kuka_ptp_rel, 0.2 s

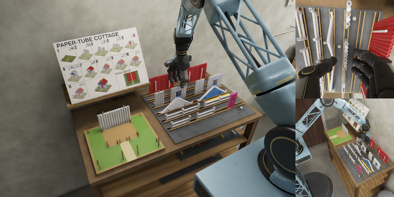R joints -3 50 -21 90 24 44 -25, 786 -149 156, 1 0 -100, 100 -7 1, 44, tips 0 -35 176, 30 32 178, 0 33 178, -30 33 178. Torso joints 605. Base. Camera -77 489 870, 70 -35 -62, -47 -88 -3

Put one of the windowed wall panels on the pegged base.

PTP_REL {A1 0.37, A2 0.24, A3 0.11, A4 -0.56, A5 -0.01, A6 0.58, A7 -0.11}
GRIP(43.6)
